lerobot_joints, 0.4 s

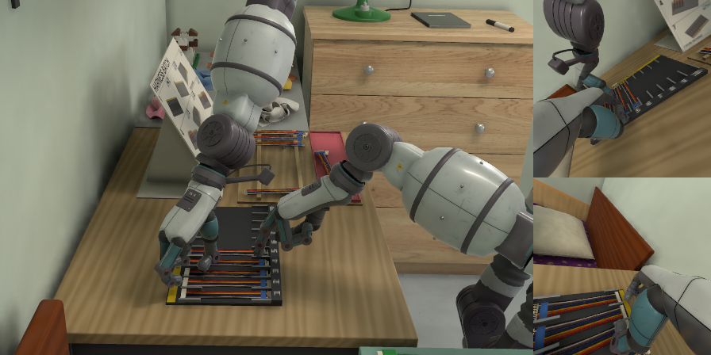R joints 103 -6 -144 71 38 -9 89, 714 215 18, 1 3 -100, 65 76 2, 26, tips 24 26 133, 25 90 135, 8 54 93. L joints 11 29 -25 123 4 -78 37, 513 165 38, -2 1 -100, -100 -2 2, 0, tips 44 -96 117, 40 -136 150, 7 -50 81. Torso joints 543. Base. Camera 594 1237 697, -1 -91 -42, -100 0 3
{"right_j1.pos": 102.8, "right_j2.pos": -5.5, "right_j3.pos": -144.5, "right_j4.pos": 71.0, "right_j5.pos": 37.9, "right_j6.pos": -9.0, "right_j7.pos": 89.0, "right_grip.pos": 22, "right_thumb_x.pos": 23.7, "right_thumb_y.pos": 25.6, "right_thumb_z.pos": 133.3, "right_index_x.pos": 24.7, "right_index_y.pos": 90.2, "right_index_z.pos": 135.0, "right_middle_x.pos": 8.4, "right_middle_y.pos": 54.3, "right_middle_z.pos": 92.8, "left_j1.pos": 11.0, "left_j2.pos": 28.8, "left_j3.pos": -25.3, "left_j4.pos": 123.1, "left_j5.pos": 4.0, "left_j6.pos": -77.7, "left_j7.pos": 36.8, "left_grip.pos": 0, "left_thumb_x.pos": 43.9, "left_thumb_y.pos": -95.9, "left_thumb_z.pos": 116.9, "left_index_x.pos": 39.7, "left_index_y.pos": -135.6, "left_index_z.pos": 149.7, "left_middle_x.pos": 7.2, "left_middle_y.pos": -49.7, "left_middle_z.pos": 80.5, "t1.pos": 542.8, "forward.pos": 0.0, "left.pos": 0.0, "turn_left.pos": 0.0}

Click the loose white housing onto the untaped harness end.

{"right_j1.pos": 95.2, "right_j2.pos": 0.5, "right_j3.pos": -127.5, "right_j4.pos": 75.5, "right_j5.pos": 40.9, "right_j6.pos": -38.8, "right_j7.pos": 90.9, "right_grip.pos": 22, "right_thumb_x.pos": 23.5, "right_thumb_y.pos": 25.8, "right_thumb_z.pos": 133.6, "right_index_x.pos": 24.5, "right_index_y.pos": 90.2, "right_index_z.pos": 134.8, "right_middle_x.pos": 8.4, "right_middle_y.pos": 54.3, "right_middle_z.pos": 92.9, "left_j1.pos": 11.0, "left_j2.pos": 28.5, "left_j3.pos": -25.3, "left_j4.pos": 122.9, "left_j5.pos": 3.5, "left_j6.pos": -77.9, "left_j7.pos": 37.1, "left_grip.pos": 0, "left_thumb_x.pos": 43.8, "left_thumb_y.pos": -96.0, "left_thumb_z.pos": 116.8, "left_index_x.pos": 39.7, "left_index_y.pos": -135.8, "left_index_z.pos": 149.7, "left_middle_x.pos": 7.3, "left_middle_y.pos": -49.8, "left_middle_z.pos": 80.4, "t1.pos": 542.9, "forward.pos": -0.1, "left.pos": 0.0, "turn_left.pos": 0.0}
